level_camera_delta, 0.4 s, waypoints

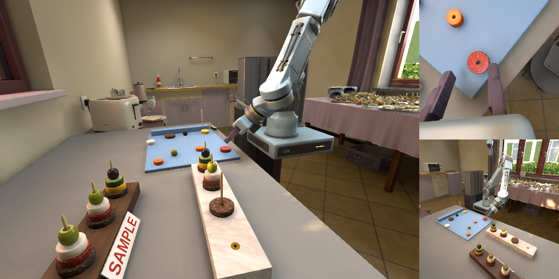R 77 203 645, -60 74 31, 46 0 89, 48. Camera 269, -1 32 95, 100 4 0

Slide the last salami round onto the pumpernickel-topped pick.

R480537505500495500500
